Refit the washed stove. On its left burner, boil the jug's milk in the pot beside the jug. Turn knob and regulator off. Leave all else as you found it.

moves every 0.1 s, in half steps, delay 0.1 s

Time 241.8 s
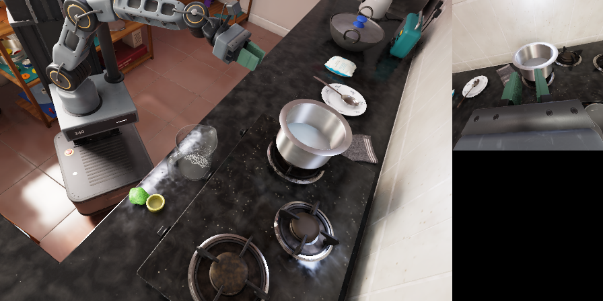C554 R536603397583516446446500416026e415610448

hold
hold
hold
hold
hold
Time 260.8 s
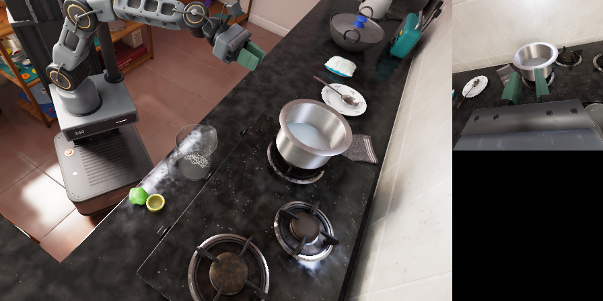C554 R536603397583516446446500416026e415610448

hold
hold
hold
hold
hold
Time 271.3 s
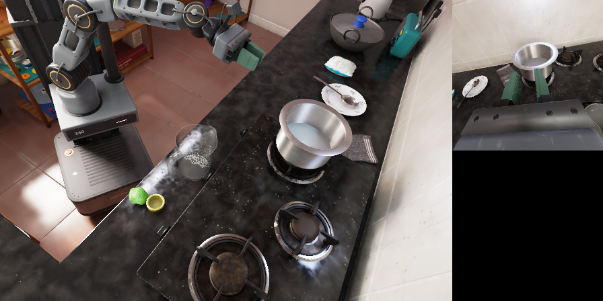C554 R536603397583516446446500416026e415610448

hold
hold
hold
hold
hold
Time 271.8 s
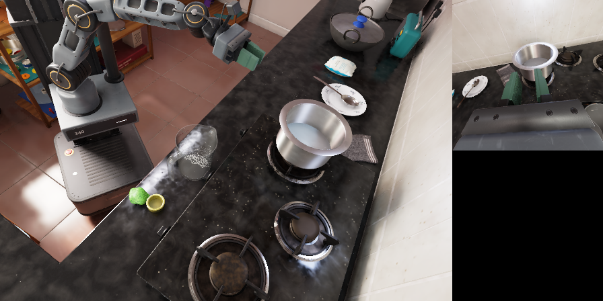C554 R536603397583516446446500416026e415610448

hold
hold
hold
hold
hold
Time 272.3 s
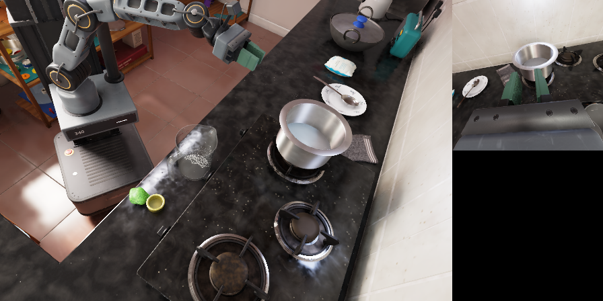C554 R536603397583516446446500416026e415610448

hold
hold
hold
hold
hold
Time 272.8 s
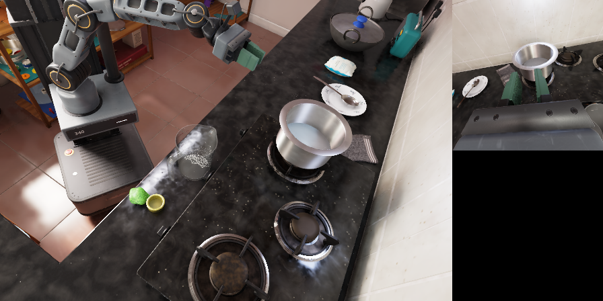C554 R536603397583516446446500416026e415610448

hold
hold
hold
hold
hold
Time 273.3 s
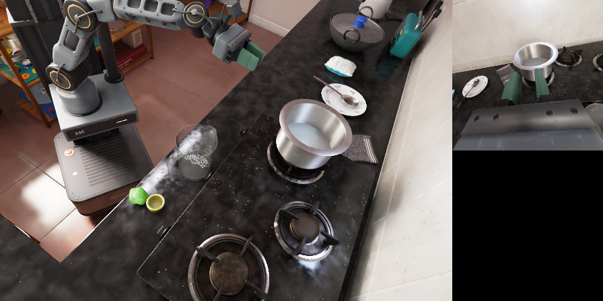C554 R536603397583516446446500416026e415610448

hold
hold
hold
hold
hold
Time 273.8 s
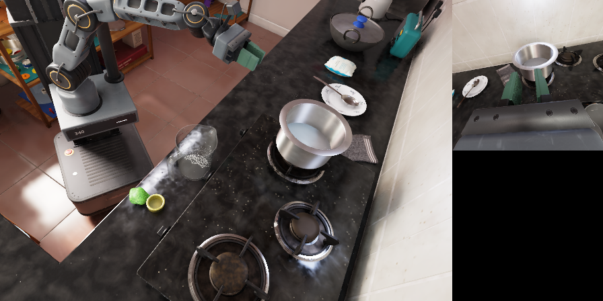C554 R536603397583516446446500416026e415610448

hold
hold
hold
hold
hold
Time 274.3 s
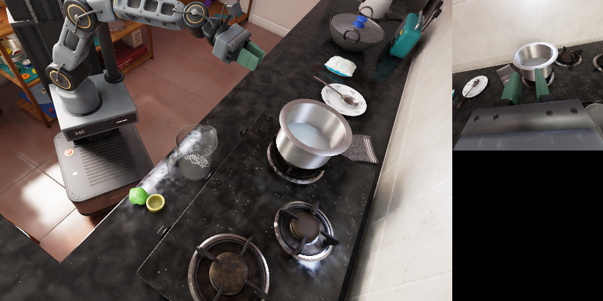C554 R536603397583516446446500416026e415610448

hold
hold
hold
hold
hold
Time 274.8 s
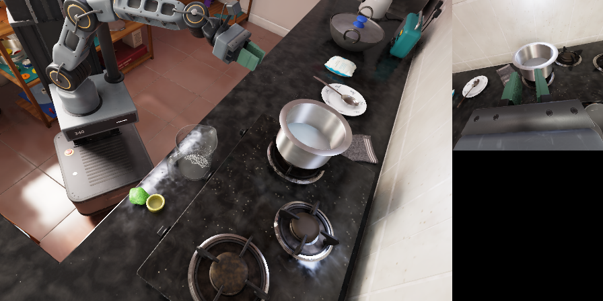C554 R536603397583516446446500416026e415610448

hold
hold
hold
hold
hold
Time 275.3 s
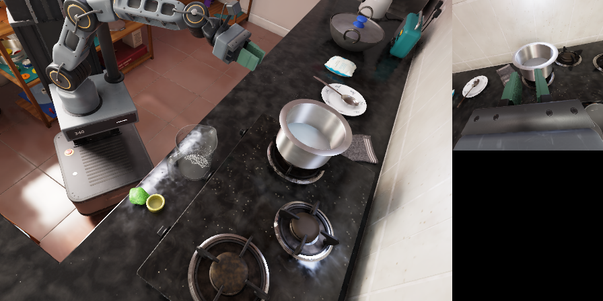C554 R536603397583516446446500416026e415610448

hold
hold
hold
hold
hold
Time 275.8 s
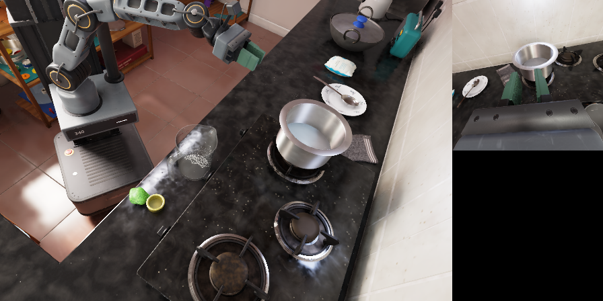C554 R536603397583516446446500416026e415610448

hold
hold
hold
hold
hold
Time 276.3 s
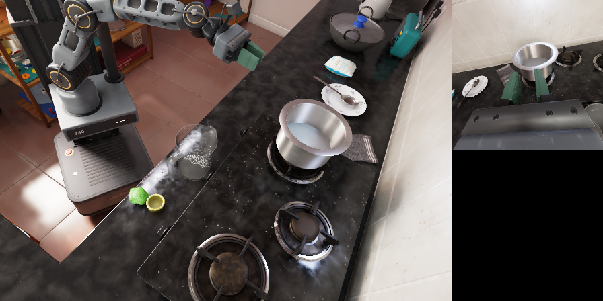C554 R536603397583516446446500416026e415610448

hold
hold
hold
hold
hold
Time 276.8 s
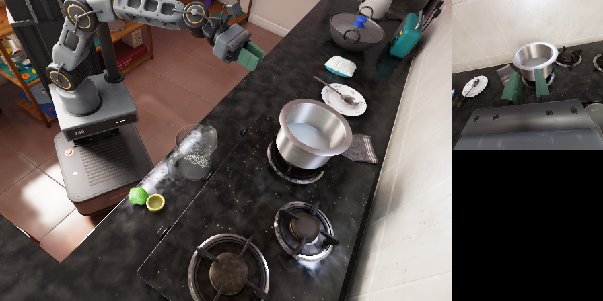C554 R536603397583516446446500416026e415610448

hold
hold
hold
hold
hold
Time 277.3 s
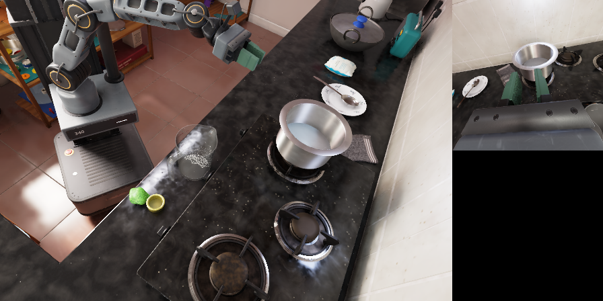C554 R536603397583516446446500416026e415610448

hold
hold
hold
hold
hold
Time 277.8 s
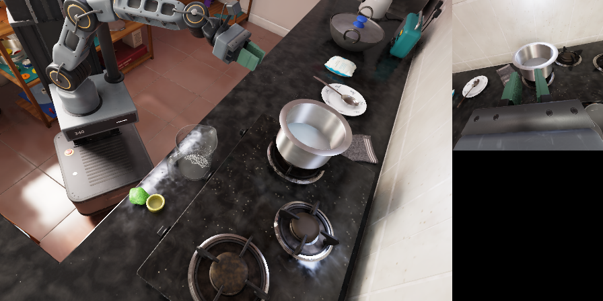C554 R536603397583516446446500416026e415610448

hold
hold
hold
hold
hold
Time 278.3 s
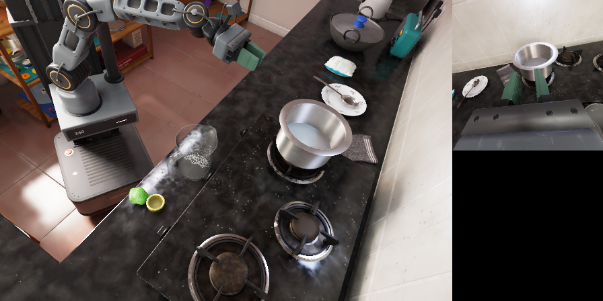C554 R536603397583516446446500416026e415610448

hold
hold
hold
hold
hold
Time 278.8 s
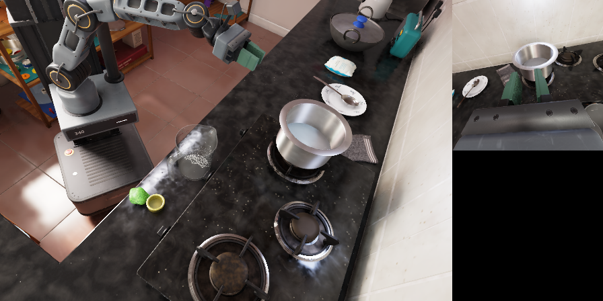C554 R536603397583516446446500416026e415610448

hold
hold
hold
hold
hold
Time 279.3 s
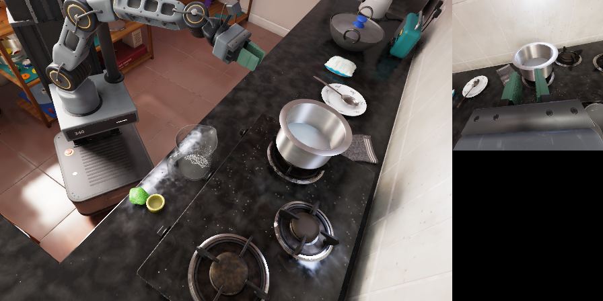C554 R536603397583516446446500416026e415610448

hold
hold
hold
hold
hold
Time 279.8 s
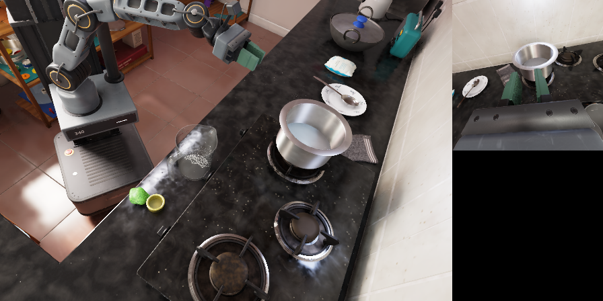C554 R536603397583516446446500416026e415610448

hold
hold
hold
hold
hold
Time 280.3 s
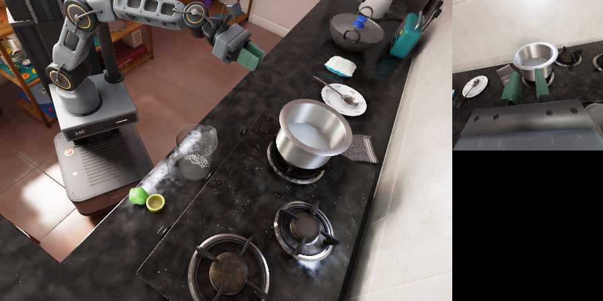C554 R536603397583516446446500416026e415610448

hold
hold
hold
hold
hold
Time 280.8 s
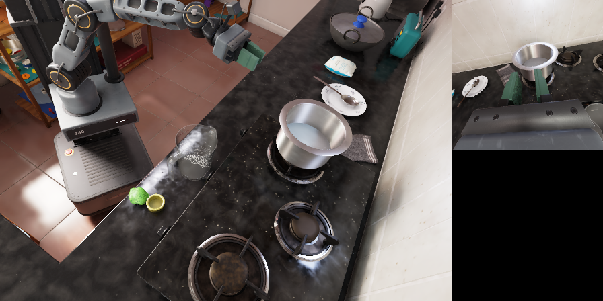C554 R536603397583516446446500416026e415610448

hold
hold
hold
hold
hold
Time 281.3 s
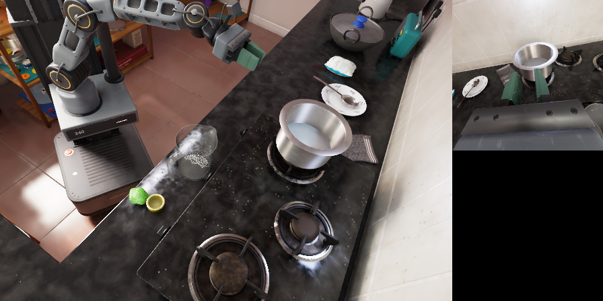C554 R536603397583516446446500416026e415610448

hold
hold
hold
hold
hold
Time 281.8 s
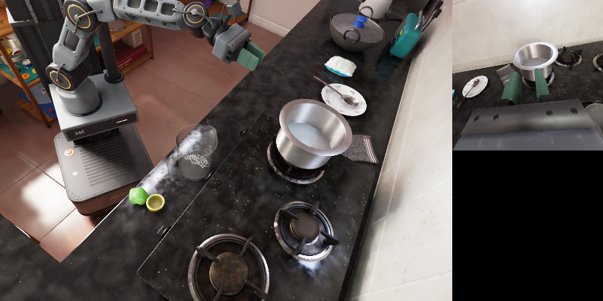C554 R536603397583516446446500416026e415610448

hold
hold
hold
hold
hold
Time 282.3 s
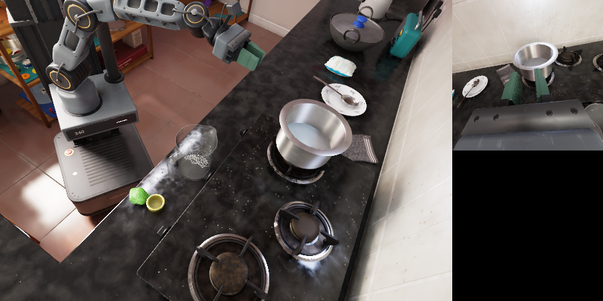C554 R536603397583516446446500416026e415610448

hold
hold
hold
hold
hold
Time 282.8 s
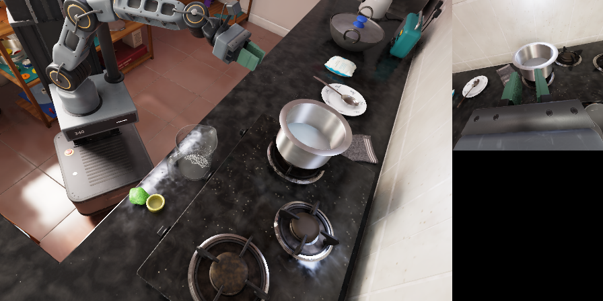C554 R536603397583516446446500416026e415610448

hold
hold
hold
hold
hold
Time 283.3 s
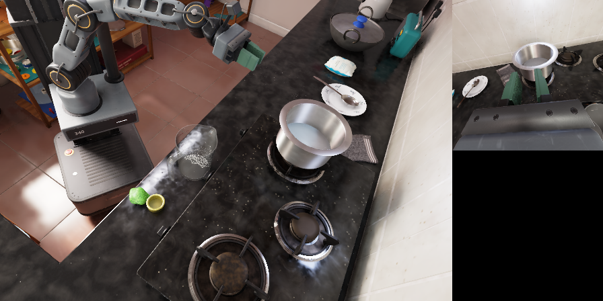C554 R536603397583516446446500416026e415610448

hold
hold
hold
hold
hold
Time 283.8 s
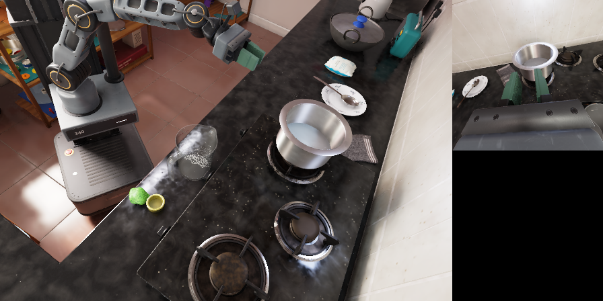C554 R536603397583516446446500416026e415610448

hold
hold
hold
hold
hold
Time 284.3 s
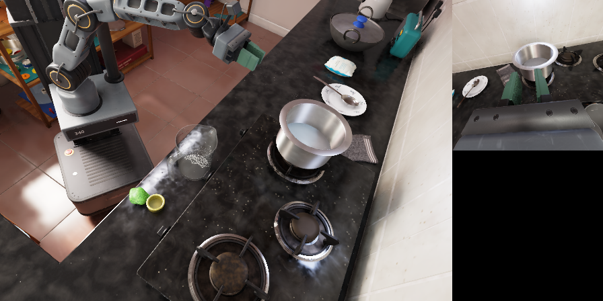C554 R536603397583516446446500416026e415610448

hold
hold
hold
hold
hold
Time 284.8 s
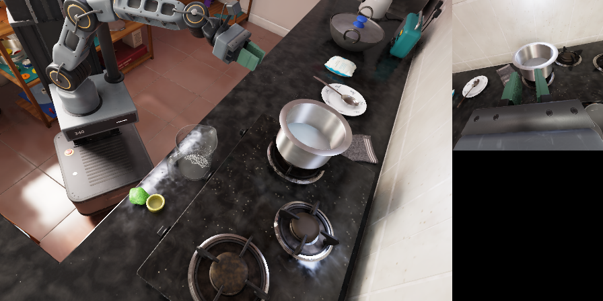C554 R536603397583516446446500416026e415610448

hold
hold
hold
hold
hold
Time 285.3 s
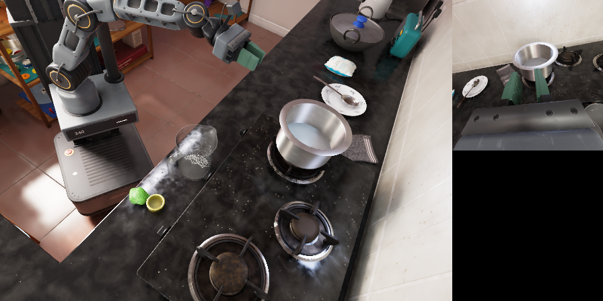C554 R536603397583516446446500416026e415610448

hold
hold
hold
hold
hold
